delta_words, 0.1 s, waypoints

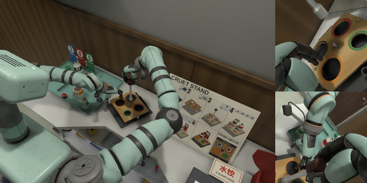R -34 710 715, 0 100 1, -91 0 41, 22, tips 13 20 105, 18 55 106, 4 55 105. L -125 883 744, 0 100 0, -86 0 -52, 70, tips 12 2 105, 18 -80 105, 3 -81 105. Base. Camera 1765, 0 74 68, 100 0 0

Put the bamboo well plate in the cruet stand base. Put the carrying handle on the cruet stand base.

R left 9 down 23 away 23 ccw 4 close 15t501521494i499487496m500492497 L right 0 tipaway 0 open 1t500501500i500499500m500500500 B500499500
